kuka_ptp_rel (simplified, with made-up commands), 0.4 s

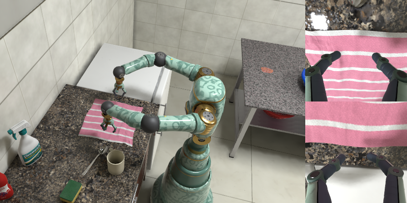R joints 101 22 -104 63 101 -83 37, 509 -107 85, -1 0 -100, 100 4 -1, 27, tips 0 -19 97, 0 19 97. L joints 108 27 -119 65 -68 75 27, 509 157 74, 0 0 -100, 99 -10 0, 40, tips 0 26 97, 0 -25 96. Torso joints 400. Camera 244 1112 1272, 4 -71 -70, -99 -13 8

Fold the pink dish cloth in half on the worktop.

R: PTP_REL {A1 -1.22, A2 -0.83, A3 0.16, A4 -4.16, A5 -0.08, A6 0.36, A7 -0.53}
R: GRIP(27.2)
L: PTP_REL {A1 -1.46, A2 -3.13, A3 0.52, A4 -7.85, A5 1.11, A6 1.84, A7 -0.73}
L: GRIP(41.7)
